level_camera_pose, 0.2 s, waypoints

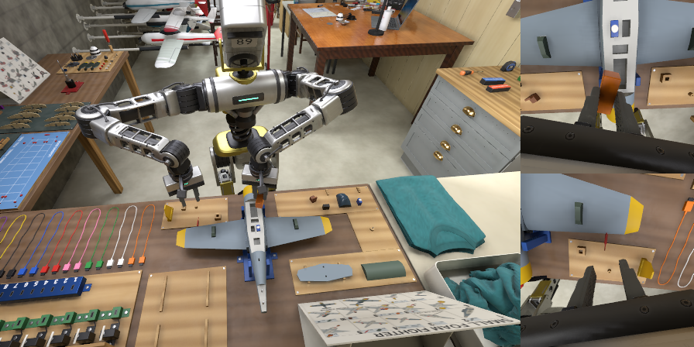R -235 675 519, 0 100 0, -90 0 -44, 36. L 1 681 544, 0 100 1, -98 0 17, 23. Base. Camera 851, 0 72 69, 100 0 0
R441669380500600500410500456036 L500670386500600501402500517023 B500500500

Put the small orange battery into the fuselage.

L496671384500600500400500501000
